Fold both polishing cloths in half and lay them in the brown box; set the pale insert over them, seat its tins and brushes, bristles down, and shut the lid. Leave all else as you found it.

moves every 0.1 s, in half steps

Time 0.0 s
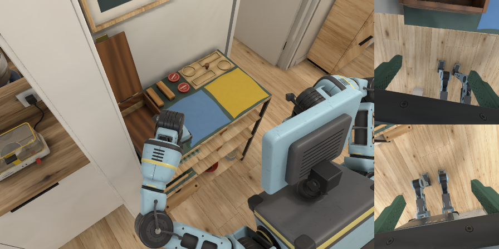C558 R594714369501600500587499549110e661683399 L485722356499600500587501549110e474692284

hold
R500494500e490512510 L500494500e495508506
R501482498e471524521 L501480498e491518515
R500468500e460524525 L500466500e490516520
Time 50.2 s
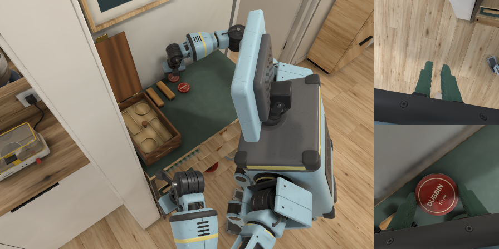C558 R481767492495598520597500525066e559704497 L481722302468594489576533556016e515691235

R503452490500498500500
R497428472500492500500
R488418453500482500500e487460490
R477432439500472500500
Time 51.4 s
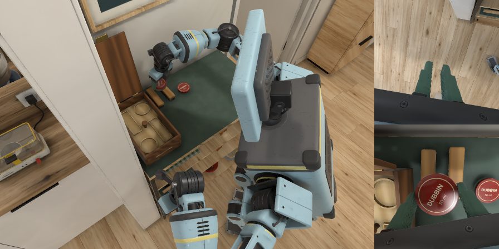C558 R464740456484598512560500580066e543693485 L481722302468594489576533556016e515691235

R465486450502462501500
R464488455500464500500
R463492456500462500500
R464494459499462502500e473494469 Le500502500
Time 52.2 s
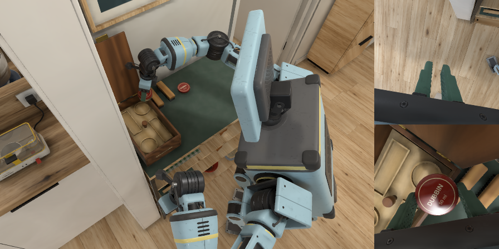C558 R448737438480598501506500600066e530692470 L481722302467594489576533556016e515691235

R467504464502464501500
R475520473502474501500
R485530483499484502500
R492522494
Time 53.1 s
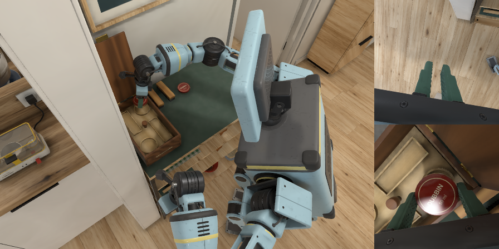C558 R443743433479598497488501599066e526696464 L481722302467594490576533556016e515691235

R499550502
R499548502
R500538500
R501524498
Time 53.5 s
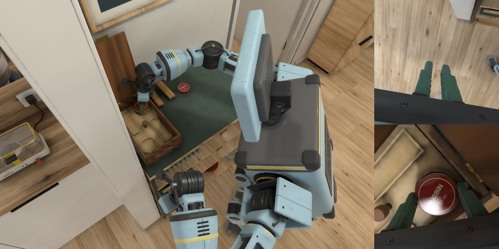C558 R443753433479598497488501599066e526701465 L481722302468594489576533556016e515691235

R500512500
R500504500
hold
hold
R500502500501500498510
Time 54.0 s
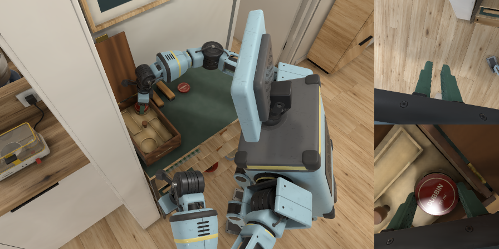C558 R443754433479598497489501599066e526701465 L481722302467594490576533556016e515691235

R500502500501500498507
hold
hold
R500500500
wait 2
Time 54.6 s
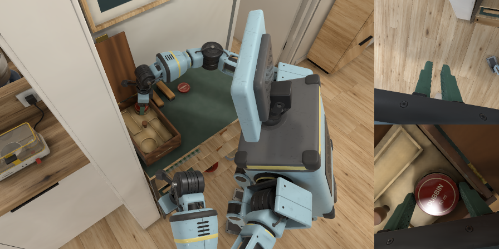C558 R443755433480598497489500599073e525701465 L481722302468594490576533556016e515691235

R501478498
R504454498
R510428500500506503500
R518420504501512506496
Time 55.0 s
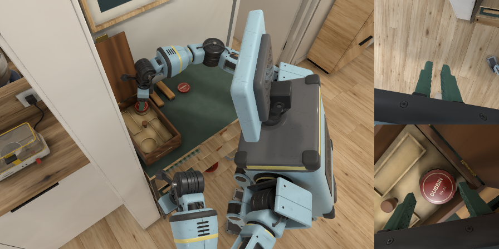C558 R445743433478598498492500600071e526697465 L481722302468594490576533556016e515691235

R527438508502522507500
R535470514504530508497
R536490515504534511500
R536498515504534511500e530482533
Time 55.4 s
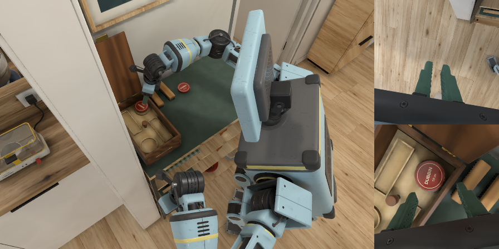C558 R452737436471596507515497599066e532692472 L481722302468594490576532556016e515691235

R536502518504534511500e528484529
R538506522503534510497e527496531
R539512528503536510500
R539516531504536511500
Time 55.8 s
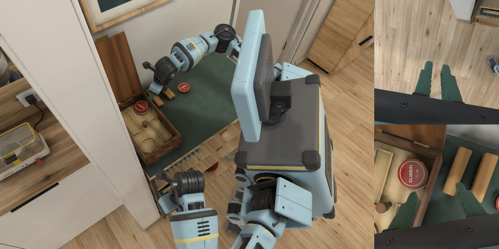C558 R459738440467593517537497593063e538690479 L481722302467594490576533556016e515691235

R541524535504534508500
R542524538505534509500
R544530542504534511500
R545532543504534511500
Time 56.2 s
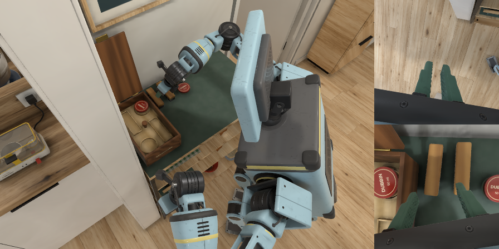C558 R468743449465589529560497580063e544692486 L481722302468594490576532556016e515691235

R544538547504534508500
R538542545504532508500
R523542538502524507500
R509538530502514504500
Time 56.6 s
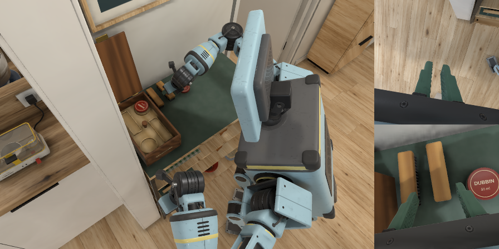C558 R477753459467586539578500563063e549696491 L481722302468594490576533556016e515691235

R502524517502506501500
hold
hold
hold
R494510505
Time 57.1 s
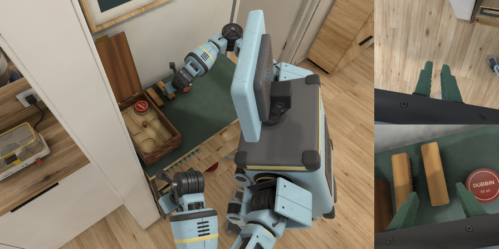C558 R477755460468586540578500562063e550698491 L481722302467594490576533556016e515691235

R489524511
R484538518e497512500
R480542522e494512498 Le501498498
R484536521
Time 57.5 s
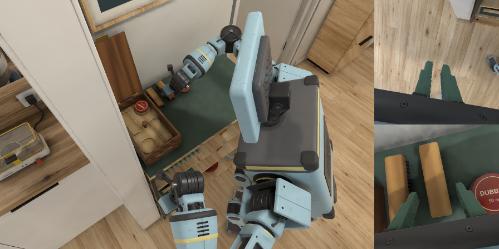C558 R474762463468586540578500562063e549701491 L481723302468594489576532556016e515692235

R489528514500500500500
R497522508
hold
hold
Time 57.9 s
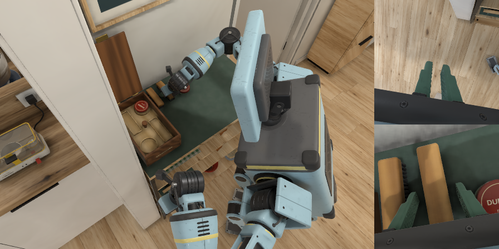C558 R472766466468586540578500562063e548702491 L481722302468594489576533556016e515691235

R500500500500500500460
R500500500500500500460
R500500500500500500460
R500500500500500500460
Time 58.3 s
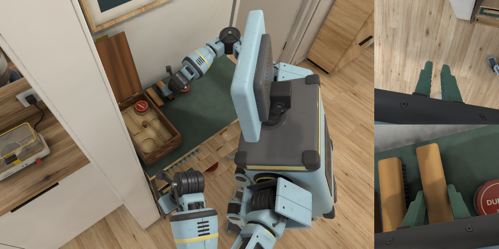C558 R472766466468586541579500562036e548702491 L481722302468594490576533556016e515691235

R500500500500500500490
R500500500500500500490
R500500500500500500490
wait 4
R500478500
R500454497
R498430483
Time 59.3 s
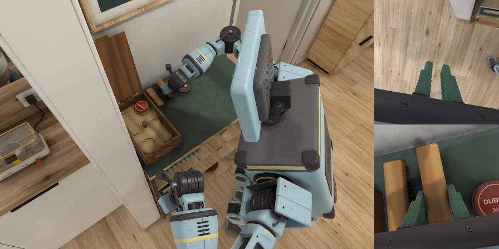C558 R472761466468586540579500562035e549700491 L481722302468594489576533556016e515691235

R499418466
R496420444
R492432425500502500500
R482444415
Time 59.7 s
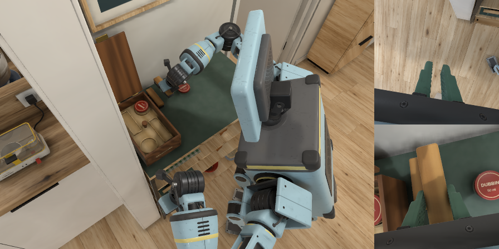C558 R471747457468586540579500562035e544693486 L481722302467594489576533556016e515691235

R471454414
R455466414e441472426
R443474417e440480418
R433484423
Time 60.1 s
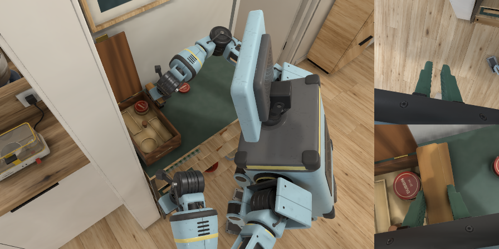C558 R462737436469586541579500561035e531687470 L481722302468594489576533556016e515691235

R427492425
R424496428
R423498433
R424504435
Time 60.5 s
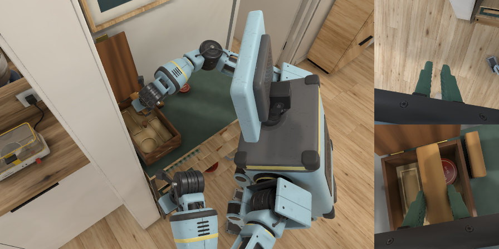C558 R445736420469586541579499561035e520689448 L481722302467594489576533556016e515691235

R428508439500500503500
R449520455
R470530474
R485524493
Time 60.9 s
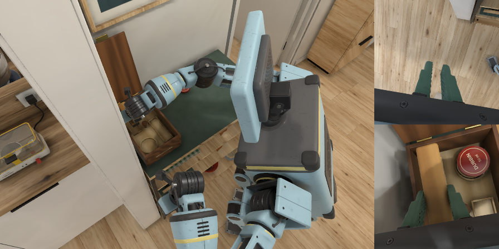C558 R434740409469586541580500561035e515693430 L481722302468594489576533556016e515691235

R496510499500500500500
R499502502
hold
R500502500
